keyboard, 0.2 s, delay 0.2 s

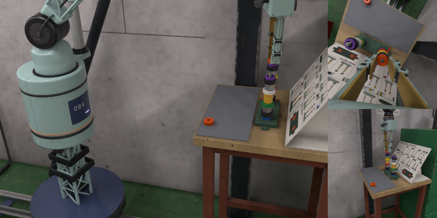R 382 572 1382, 0 100 0, 0 0 100, 37. Base. Camera 1653, -3 49 87, 100 5 0

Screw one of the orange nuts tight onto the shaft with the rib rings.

> q1 z16
